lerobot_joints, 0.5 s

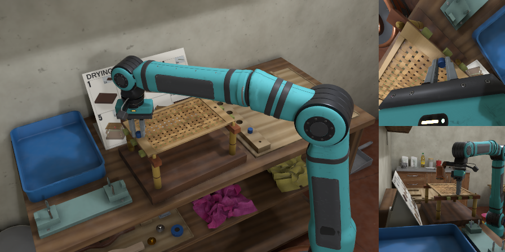R joints -36 6 89 0 84 67, 599 387 194, 0 0 -100, 52 86 0, 18. Base. Camera -347 675 975, 70 -35 -62, -48 -88 -4
{"j1.pos": -35.7, "j2.pos": 6.1, "j3.pos": 89.2, "j4.pos": 0.1, "j5.pos": 84.3, "j6.pos": 66.9, "grip.pos": 17, "forward.pos": 0.0, "left.pos": 0.0, "turn_left.pos": 0.0}

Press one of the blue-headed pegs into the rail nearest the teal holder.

{"j1.pos": -35.7, "j2.pos": 6.3, "j3.pos": 89.1, "j4.pos": 0.1, "j5.pos": 84.6, "j6.pos": 66.8, "grip.pos": 0, "forward.pos": 0.0, "left.pos": 0.0, "turn_left.pos": 0.0}
